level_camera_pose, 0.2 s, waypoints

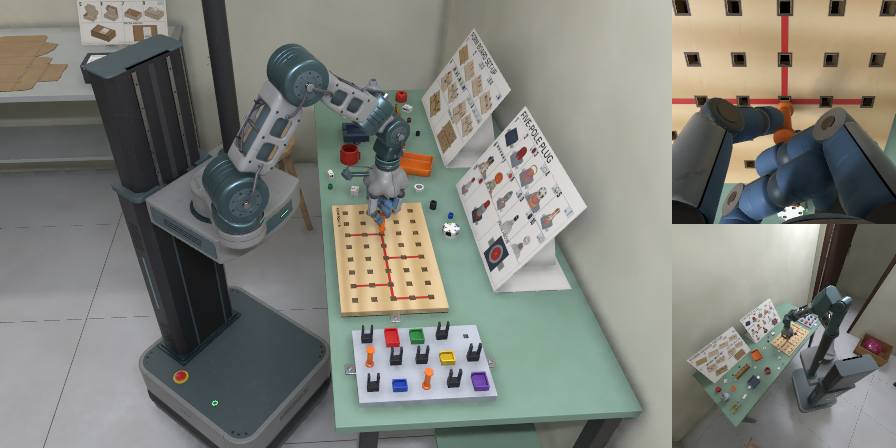R 126 958 1116, 0 100 0, 66 0 75, 8, tips 0 -13 158, -15 0 130, 0 14 158, 23 0 97. Base. Camera 1042, 0 66 75, 100 -1 0
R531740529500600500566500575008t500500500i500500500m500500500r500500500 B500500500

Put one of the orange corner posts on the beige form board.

R531740529500600500566500575000t500503498i498500497m500495498r501500502
